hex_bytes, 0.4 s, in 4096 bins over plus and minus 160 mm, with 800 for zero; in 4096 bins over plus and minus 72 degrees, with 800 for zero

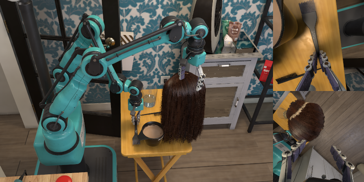R 231 757 954, 0 100 0, 62 0 -79, 87. L -8 1182 1121, 0 100 0, -100 0 -3, 9. Camera 1209, 0 65 76, 100 0 0

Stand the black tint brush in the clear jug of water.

7FE7FC7FD8008008003F85F78654DD80A79E811FFF
